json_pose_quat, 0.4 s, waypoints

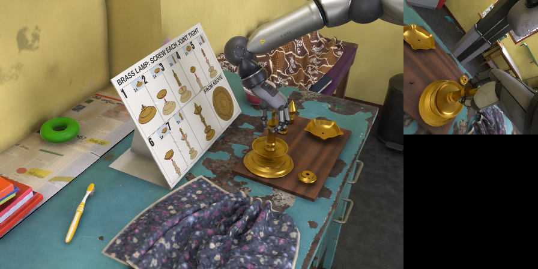R 481 -302 132, 0 0 -100, -82 57 0, 21, tips 12 22 105, 18 55 105, 4 56 106, -10 49 102. Base. Camera 750 629 734, -8 -83 -55, -100 9 1
{"arm": {"position": [0.481, -0.302, 0.132], "rotation": [0.000, 0.463, -0.886, 0.002], "gripper": 0.021, "thumb": [0.012, 0.022, 0.105], "index": [0.018, 0.055, 0.105], "middle": [0.004, 0.056, 0.106], "ring": [-0.010, 0.049, 0.102]}, "base": [0.000, 0.000, 0.000]}

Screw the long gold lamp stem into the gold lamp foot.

{"arm": {"position": [0.481, -0.301, 0.132], "rotation": [-0.002, -0.047, -0.999, 0.004], "gripper": 0.006, "thumb": [0.015, 0.043, 0.098], "index": [0.017, 0.043, 0.102], "middle": [0.004, 0.048, 0.103]}}
